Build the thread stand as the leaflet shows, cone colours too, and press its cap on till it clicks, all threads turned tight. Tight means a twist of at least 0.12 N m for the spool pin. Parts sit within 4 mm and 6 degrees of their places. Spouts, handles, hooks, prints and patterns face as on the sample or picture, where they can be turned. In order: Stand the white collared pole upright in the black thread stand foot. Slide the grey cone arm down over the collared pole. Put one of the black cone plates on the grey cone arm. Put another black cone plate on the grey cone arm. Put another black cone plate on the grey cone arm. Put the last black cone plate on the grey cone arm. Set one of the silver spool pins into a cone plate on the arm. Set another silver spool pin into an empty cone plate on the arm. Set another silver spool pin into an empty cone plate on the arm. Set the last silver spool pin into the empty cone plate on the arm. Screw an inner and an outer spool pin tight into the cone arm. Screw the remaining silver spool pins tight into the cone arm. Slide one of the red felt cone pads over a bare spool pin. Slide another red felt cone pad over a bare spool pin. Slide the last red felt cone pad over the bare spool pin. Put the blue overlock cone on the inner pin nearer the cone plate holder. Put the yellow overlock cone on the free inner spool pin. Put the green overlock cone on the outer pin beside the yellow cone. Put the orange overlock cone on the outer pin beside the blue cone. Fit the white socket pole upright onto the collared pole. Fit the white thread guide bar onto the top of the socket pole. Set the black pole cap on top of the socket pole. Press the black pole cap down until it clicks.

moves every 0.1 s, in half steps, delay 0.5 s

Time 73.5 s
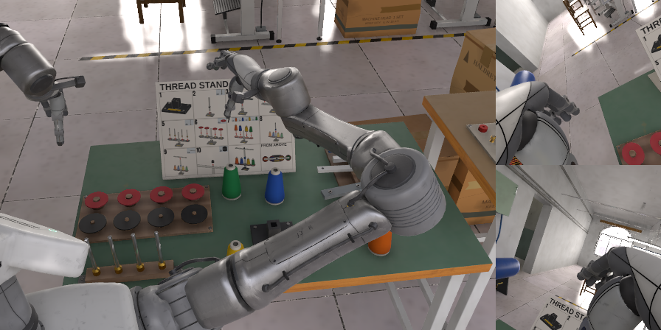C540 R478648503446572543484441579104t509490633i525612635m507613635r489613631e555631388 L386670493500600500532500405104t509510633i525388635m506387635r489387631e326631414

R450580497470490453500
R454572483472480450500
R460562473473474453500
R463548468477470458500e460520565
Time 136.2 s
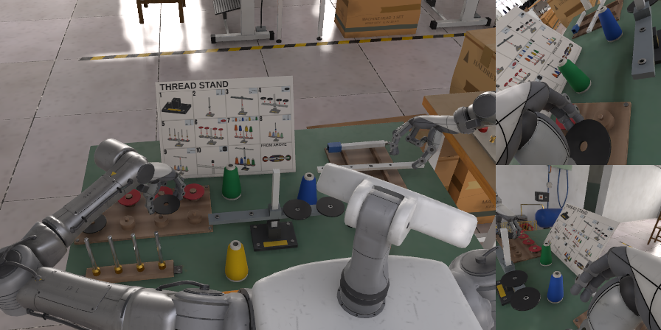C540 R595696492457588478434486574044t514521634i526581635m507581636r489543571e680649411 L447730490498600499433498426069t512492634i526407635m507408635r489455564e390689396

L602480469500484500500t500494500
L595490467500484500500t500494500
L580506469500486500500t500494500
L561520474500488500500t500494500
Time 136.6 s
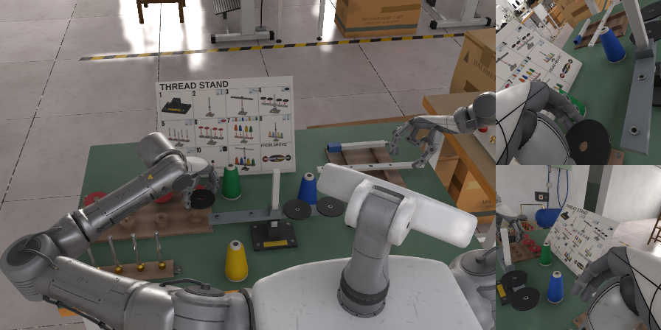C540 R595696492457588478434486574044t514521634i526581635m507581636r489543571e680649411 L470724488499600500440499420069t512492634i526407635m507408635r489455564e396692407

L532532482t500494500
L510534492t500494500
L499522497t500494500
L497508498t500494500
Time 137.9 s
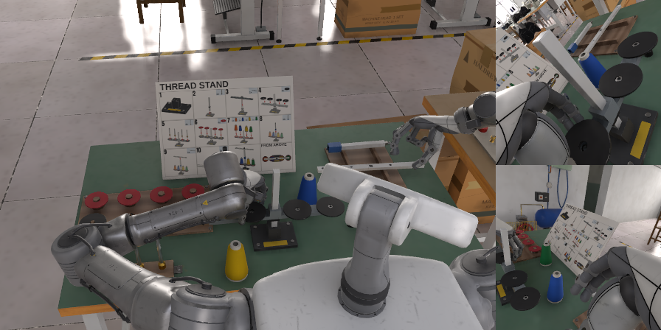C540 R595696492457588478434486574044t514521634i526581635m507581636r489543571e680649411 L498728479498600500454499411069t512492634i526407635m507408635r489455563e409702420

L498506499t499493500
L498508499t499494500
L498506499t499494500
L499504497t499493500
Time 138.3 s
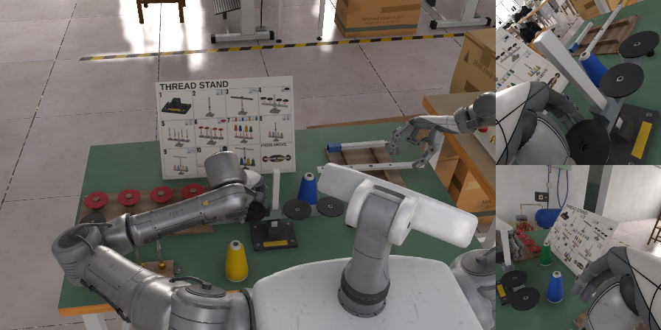C540 R595696492457588478434486574044t514521634i526581635m507581636r489543571e680649411 L498728479498600500455499411069t512492634i526407635m507408635r489455563e410702420

L499502497t499493500
Lt499493500
Lt499494500
Lt499494500
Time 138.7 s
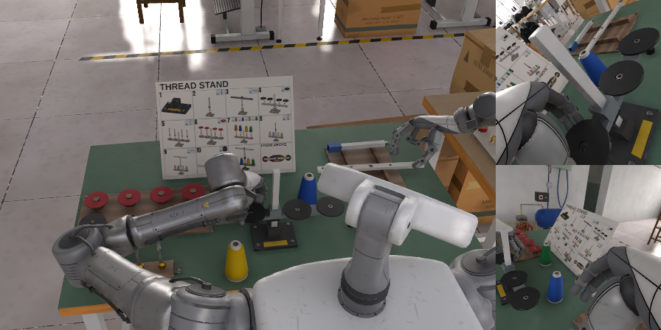C540 R595696492457588478434486574044t514521634i526581635m507581636r489543571e680649411 L498729479497600501455499411069t512492634i526407635m507408635r489455563e410703420

Lt499493500
Lt499493500
L498498496t499493500
L496494495502500497500t499494500
L495494497503500495500t499494500
L497496498t499493500
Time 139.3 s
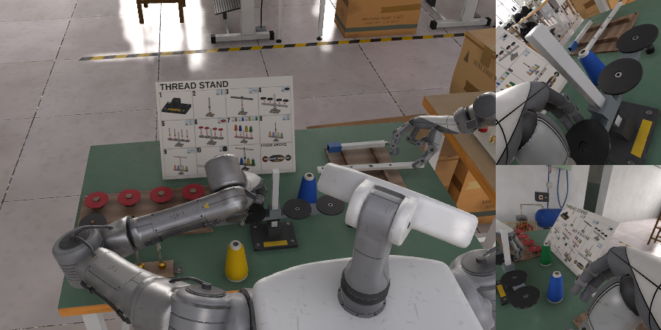C540 R595696492457588478434486574044t514521634i526581635m507581636r489543571e680649411 L498730479497600501455499411069t512492634i526407635m507408635r489455563e410704420

Lt499493500
Lt499493500
Lt499493500
Lt499493500
Lt499494500i500504500
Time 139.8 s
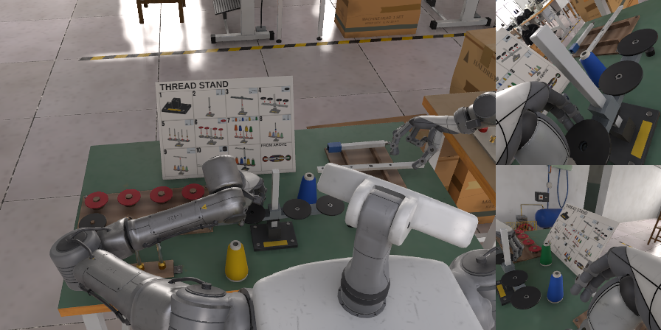C540 R595696492457588478434486574044t514521634i526581635m507581636r489543571e680649411 L497729479500600502455502411069t512492634i526407635m507408635r489455563e409704418

L499496497t499494500
L499494497499500502500t499493500
Lt499493500
L499500497t499493500
L498506499t499494500
L498508499t499494500
L498506499t499493500
L499502497t499493500
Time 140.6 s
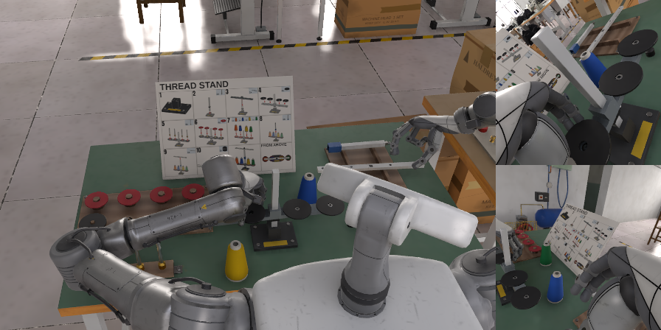C540 R595696492457588478434486574044t514521634i526581635m507581636r489543571e680649411 L497729479499600501455501411069t512492634i526407635m507408635r489455563e409703419

Lt499493500
Lt499494500
Lt499494500
Lt499493500
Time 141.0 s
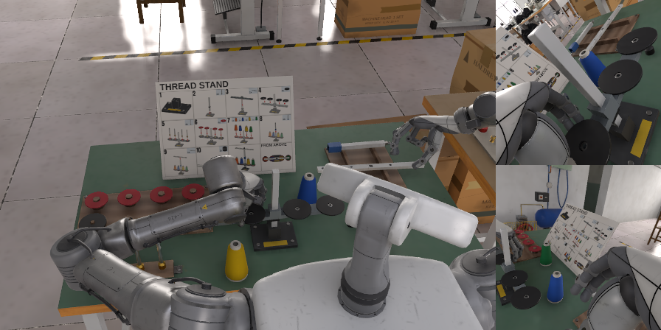C540 R595696492457588478434486574044t514521634i526581635m507581636r489543571e680649411 L497730479499600501455501411069t512492634i526407635m507408635r489455563e409704418

Lt499493500
Lt499497500i500502500m500501500
Lt500501500i500501500m500501500
Li500499500m500499500
hold
Lt500501500i500498500m500498500
Li500498500m500498500
Lt499504500i500495500m500495500
Lt499505500i500494500m500493500r500501504
Lt499503500r500501506
Lr500501506
L497486498
L494462499r500500502
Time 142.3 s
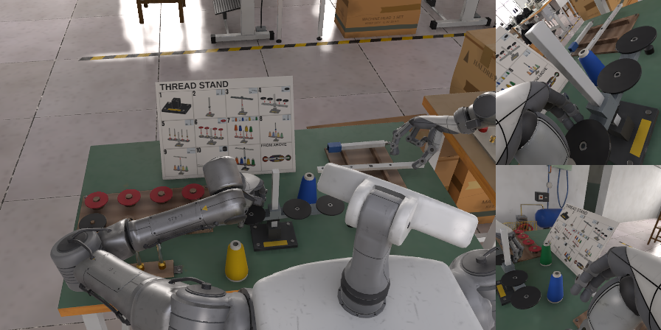C540 R595696492457588478434486574044t514521634i526581635m507581636r489543571e680649411 L497730479499600501455501411073t511495634i526405635m507406635r489455563e409705418

L471452501i499500500
L431458505500502500500
L399474508498504499500
L383492507
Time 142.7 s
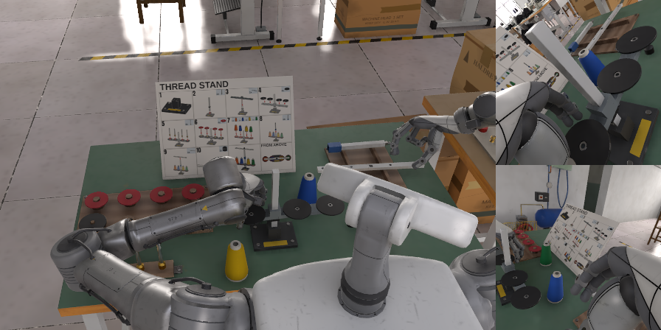C540 R595696492457588478434486574044t514521634i526581635m507581636r489543571e680649411 L497730479499600501455501411083t511499634i526399635m507399635r489457570e409704418

L379506510500504500500
L379512510500504500500
L380512511
L380512511500502500500
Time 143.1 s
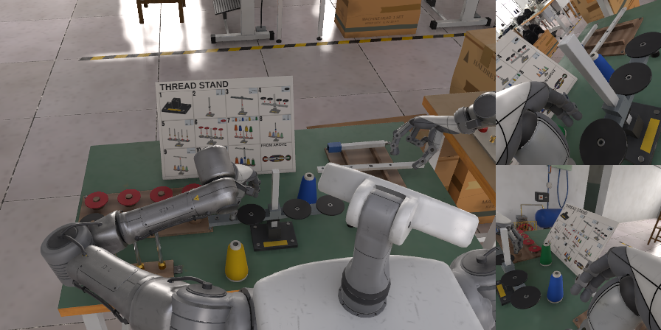C540 R595696492457587478434486574044t514521634i526581635m507581636r489543571e680649411 L488722480499600501454501411083t511499634i525399635m507399635r489456571e400696411

L380512511500504500500
L379512510500504500500
L382512509
L382512509499502502500
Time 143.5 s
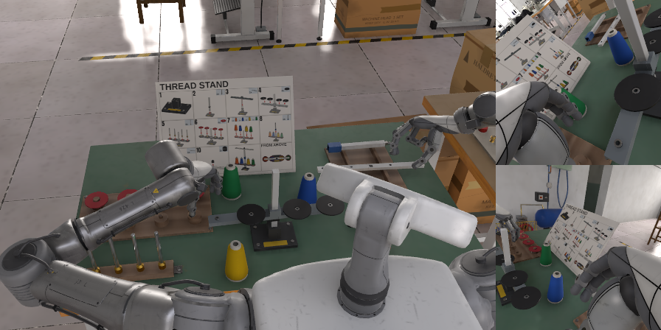C540 R595696492457587478435486574044t514521634i526581635m507581636r489543571e680649411 L462723482499600501451500413083t511499634i525399635m507399635r489456571e389689394

L382512509499504502500
L380514511500504500500
L383516510500504500500
L389522509e504508509
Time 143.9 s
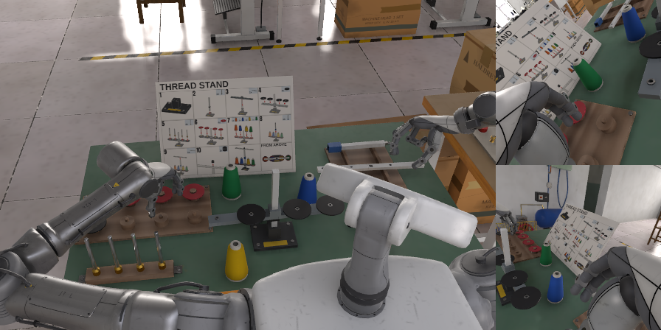C540 R595696492457588478434486574044t514521634i526581635m507581636r489543571e680649411 L436726484500600501449501414083t511499634i525399635m507399635r489456571e385683382

L401530507501502503500e506514518
L421540506501502503500e507520523
L451544503499502502500
L478542501
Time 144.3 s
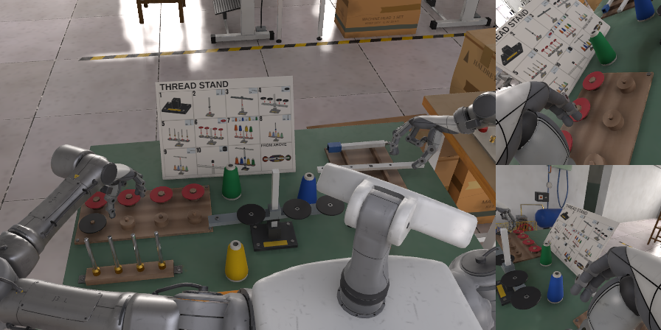C540 R595696492457588478435486574044t514521634i526581635m507581636r489543571e680649411 L410729487501600500447500415083t511499634i525399635m507399635r489456571e384681380

L496530500
L501514498
L502502497
hold
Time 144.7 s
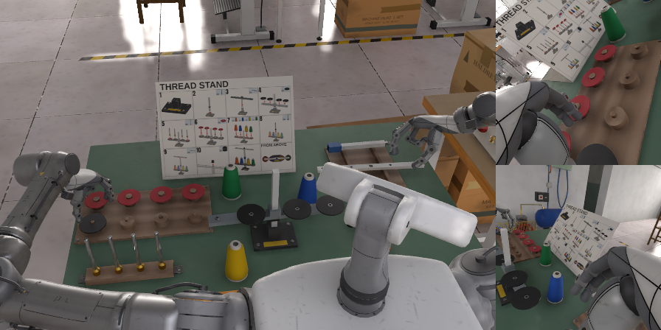C540 R595696492457588478434486574044t514521634i526581635m507581636r489543571e680649411 L390737489501600500445501416083t511499634i525399635m507399635r489456571e385685383

L501498498
hold
hold
hold
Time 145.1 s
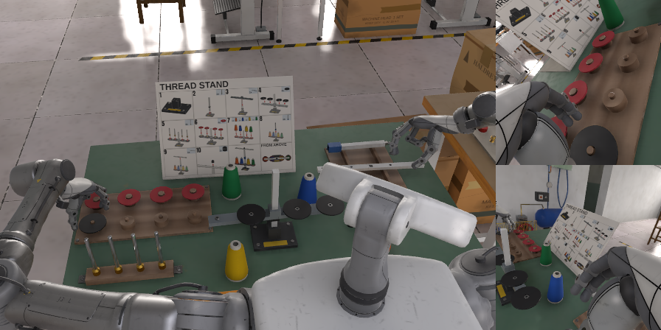C540 R595696492457588478434486574044t514521634i526581635m507581636r489543571e680649411 L388743489500600500445500417083t511499634i525399635m507399635r489456571e385687383

hold
L503498499
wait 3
L502508497
L502520497
L499524497
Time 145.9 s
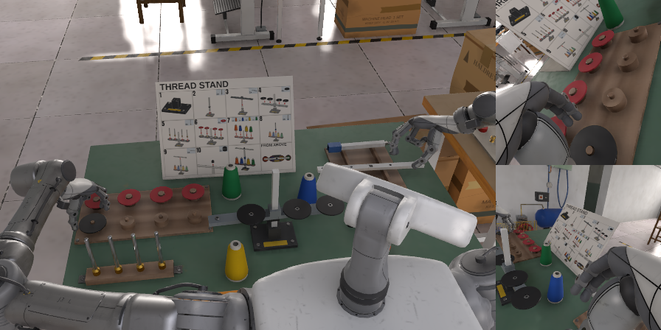C540 R595696492457588478434486574044t514521634i526581635m507581636r489543571e680649411 L389743489500600500445500416083t511499634i525399635m507399635r489456571e386687383

L499518497502500501500
hold
hold
L501498498
hold
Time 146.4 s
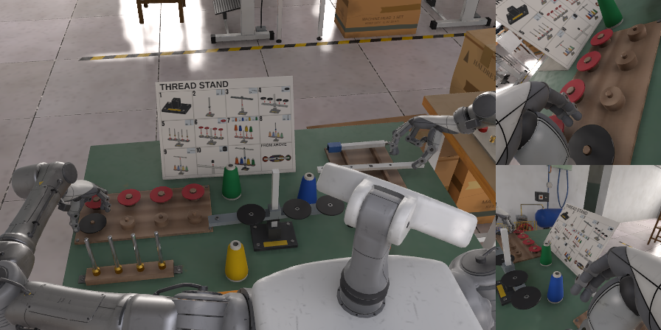C540 R595696492457588478434486574044t514521634i526581635m507581636r489543571e680649411 L389746489500600500445500416083t511499634i525399635m507399635r489456571e386689383

hold
hold
Lt501497500i500504500m500503500
Lt501493500i500508500m500507500
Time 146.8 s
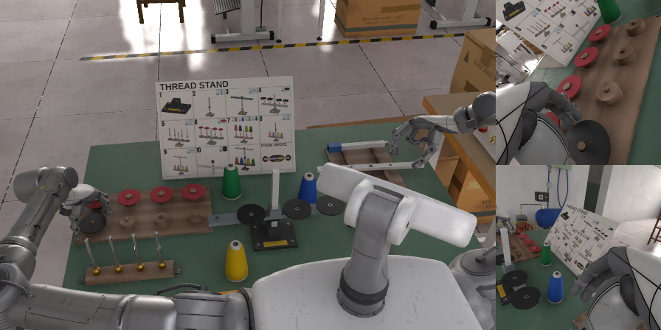C540 R595696492457588478434486574044t514521634i526581635m507581636r489543571e680649411 L389748489500600500445500416083t511499634i525399635m507399635r489456571e386690383

Lt502491500i500506500m500510500
Lt501495500i500506500m500505500
Lt500501500i500505500m500501500
Lt500496500i500502500m500502499
Lt500493500r500500497
Lt501491500i500501500m500503500
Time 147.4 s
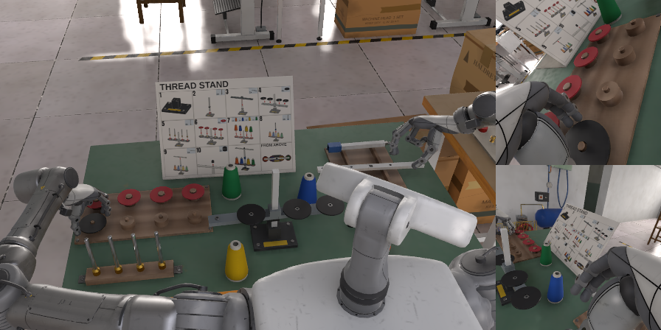C540 R595696492457588478434486574044t514521634i526581635m507581636r489543571e680649411 L389748489500600500445500416073t511494634i525405635m507404635r489456571e386690383

L504484498t500493500i500503500r500500497
L507462497t500494500i500504500m500504500r500500497
L528444493500502500500t500494500r500500497
L560442487t500494500r500499497
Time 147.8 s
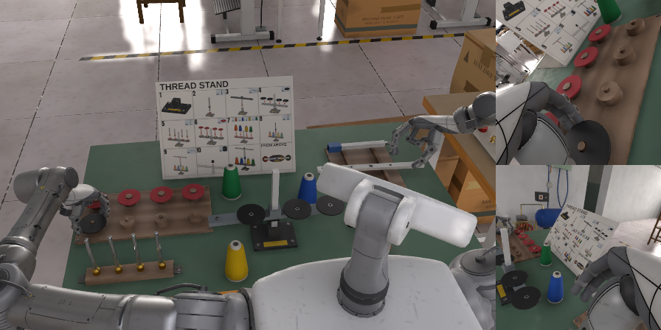C540 R595696492457588478434486574044t514521634i526581635m507581636r489543571e680649411 L389748489500600500445500416069t512492634i525407635m507407635r489456570e386690383

L587448485500502500500
L600460482
L608468482501502498500
L608474482e499486502
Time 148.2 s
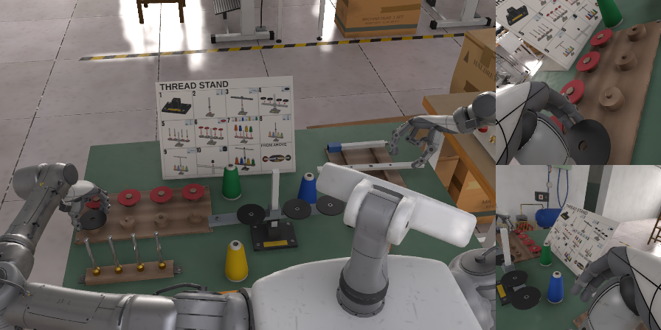C540 R594696492457588478434486574044t514521634i526581635m507581636r489543571e680649411 L391741488500600500445500417068t512491634i526407635m507407635r489456566e385686382

L609474480500502500500e503494511
L610474481e504502517
L608476482499502497500
L608476482499502497500
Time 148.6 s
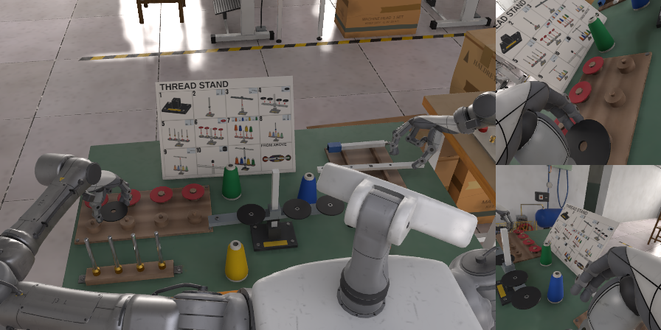C540 R595696492457588478434486574044t514521634i526581635m507581636r489543571e680649411 L412732485499600501444500417068t512491634i526407635m507407635r489455564e384682378

L608472482
L610472481500504500500
L608476482
L602482483
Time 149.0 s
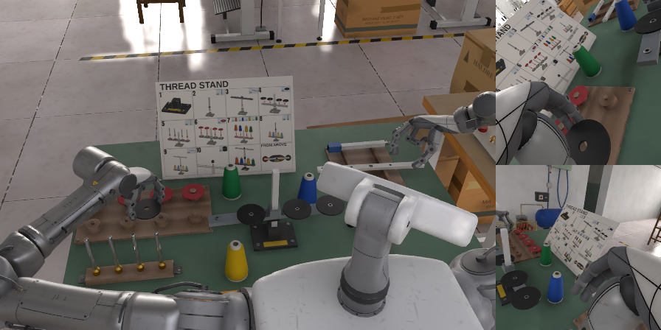C540 R595696492457588478434486574044t514521634i526581635m507581636r489543571e680649411 L435727481499600500443500418068t512491634i526407635m507407635r489455564e384681381

L590494483499502497500
L575512485
L550526491501502498500
L522534495
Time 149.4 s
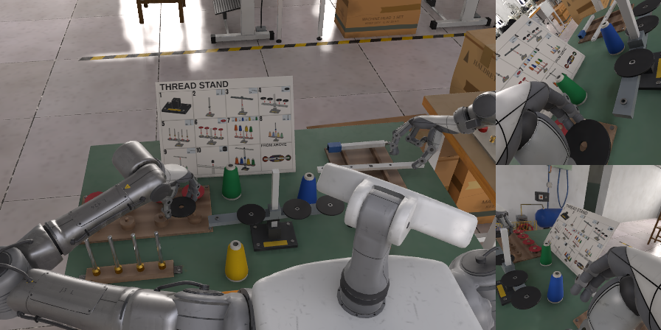C540 R595696492457588478434486574044t514521634i526581635m507581636r489543571e680649411 L459722478498600500441499419068t512491634i526407635m507407635r489455564e388685391

L505528496
L499514497
L498504499
hold
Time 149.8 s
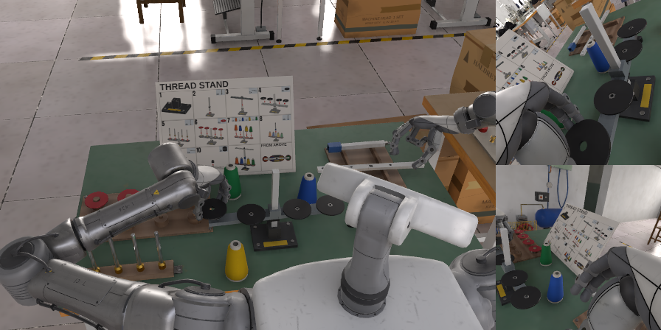C540 R595696492457588478434486574044t514521634i526581635m507581636r489543571e680649411 L475724475499600500440500420068t512491634i526407635m507407635r489455564e393691400

hold
hold
hold
hold
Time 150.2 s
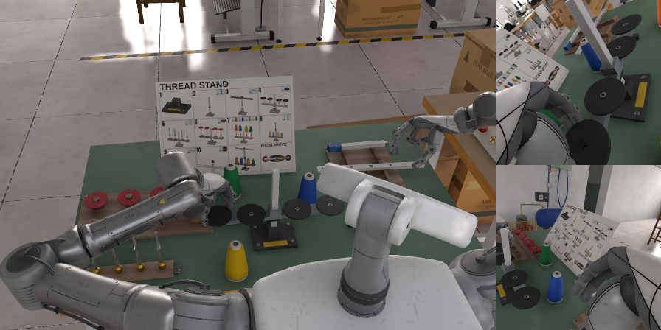C540 R595696492457588478434486574044t514521634i526581635m507581636r489543571e680649411 L476728475500600500440500420068t512491634i526407635m507407635r489455564e393694400

L497500498
hold
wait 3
L501500498
L499502497
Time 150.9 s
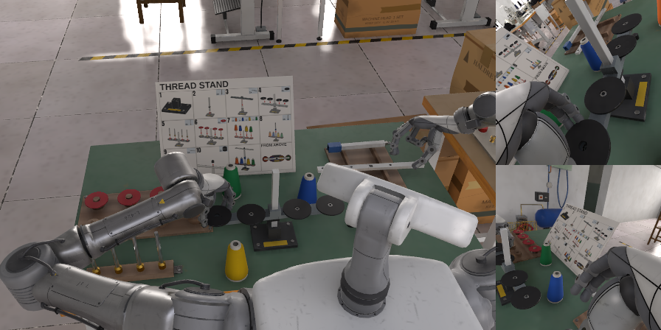C540 R595696492457588478434486574044t514521634i526581635m507581636r489543571e680649411 L475728475500600500440500420068t512491634i526407635m507407635r489455564e393694400

L499506497
L499508497
L499506497
L499504497
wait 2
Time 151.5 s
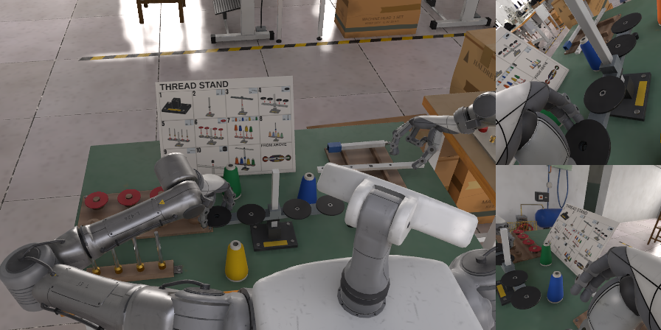C540 R595696492457588478434486574044t514521634i526581635m507581636r489543571e680649411 L475729475500600500440500420068t512491634i526407635m507407635r489455564e393695399

hold
L498496499499500497500
L497492501499500494500
L497492501500500496500
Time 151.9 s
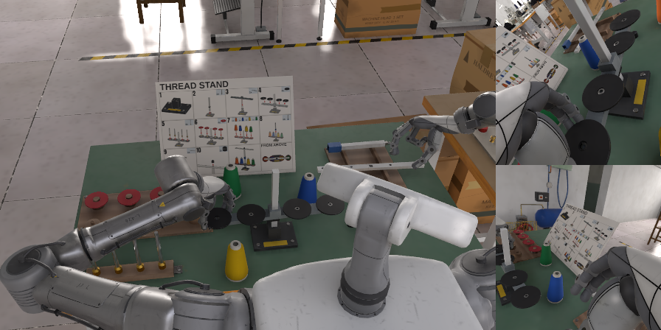C540 R595696492457588478434486574044t514521634i526581635m507581636r489543571e680649411 L476730475500600500440500420068t512492634i526407635m507407635r489455564e393695399

hold
hold
hold
L501496498501500503500
L501494498
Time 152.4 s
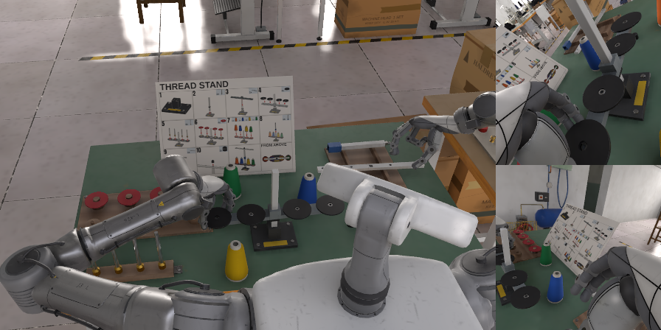C540 R595696492457588478434486574044t514521634i526581635m507581636r489543571e680649411 L475729475502600500440501420068t512492634i526407635m507407635r489455564e393695398

L501498498501500503500
L499504497
L499506497
L499506497
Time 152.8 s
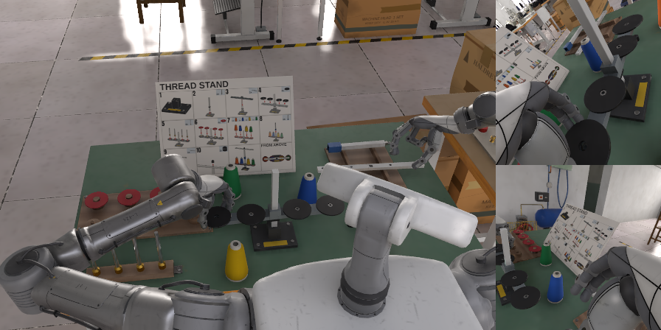C540 R595696492457588478434486574044t514521634i526581635m507581636r489543571e680649411 L475729475502600500440501420068t512492634i526407635m507407635r489455564e393695399

L499504497
hold
hold
L498500499t501495500i499503500m500502500
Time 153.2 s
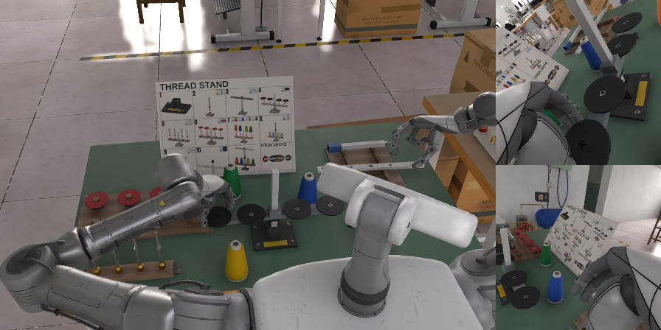C540 R595696492457588478434486574044t514521634i526581635m507581636r489543571e680649411 L475730475500600500440501420068t512492634i526407635m507407635r489455564e393695399

Lt500498500i500501500m500501500
Lt500501500i500499500m500499500
hold
Lt500501500i500499500m500499500
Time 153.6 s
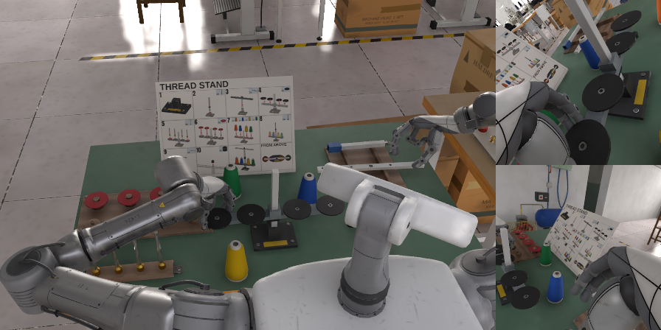C540 R595696492457588478434486574044t514521634i526581635m507581636r489543571e680649411 L475731475500600501440501420070t512493634i526406635m507406635r489455564e393696399

Lt500501500i500499500m500499500
Lt499503500i500497500m500497500
Lt499505500i500494500m500495500r500501502
L501498498t499504500i500495500r500501504
Lm500497500r500501505
L499496497r500500504
L499482497r500500503
L499466497
L499460497
L500464500
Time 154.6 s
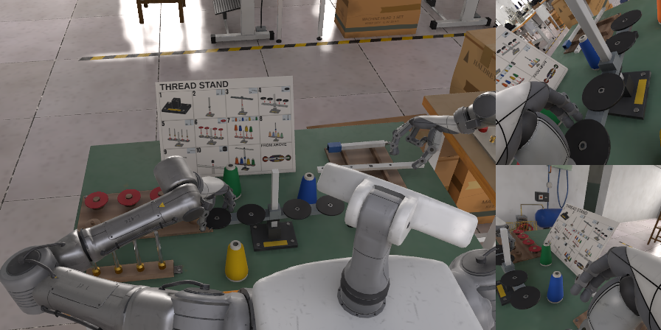C540 R595696492457588478434486574044t514521634i526581635m507581636r489543571e680649411 L476731475500600501440501420081t511498634i526400635m507401635r489456567e393696399

L500480500
L498492499
hold
hold
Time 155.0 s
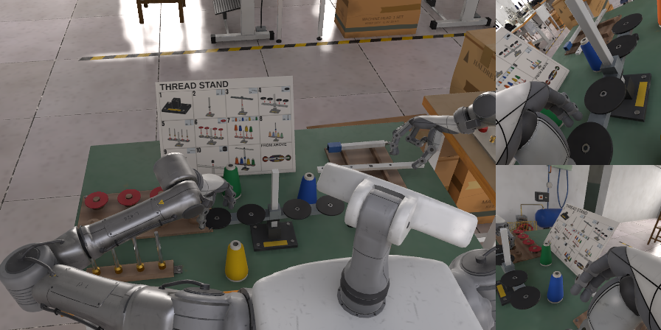C540 R595696492457588478434486574044t514521634i526581635m507581636r489543571e680649411 L476726475500600501440501420082t511498634i526400635m507400635r489457571e393692400

hold
Lt500501500i499498500m499506499
Lt499505501i495494501m498525491
Lt499509500i493490500m499547468
